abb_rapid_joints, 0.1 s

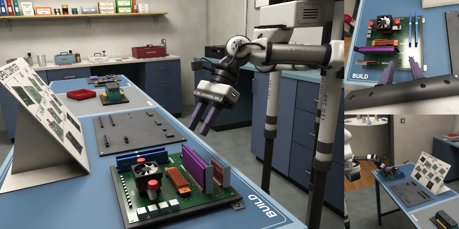R joints -110 91 82 138 111 70 -51, 607 256 101, 57 19 -80, 32 -95 0, 38. Torso joints 642. Base. Camera 805 848 335, -21 -93 -30, -97 23 -5
MoveAbsJ [-110.3,91.5,82.0,137.9,110.8,69.6,-50.6], vmax, fine, tool0;
g_MoveTo 37.9;
Set_torso [642.5];
Set_base [0.0,0.0,0.0];

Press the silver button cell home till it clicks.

MoveAbsJ [-115.3,92.5,76.8,138.3,104.6,69.5,-45.9], vmax, fine, tool0;
g_MoveTo 59.7;
Set_base [0.1,0.0,0.0];
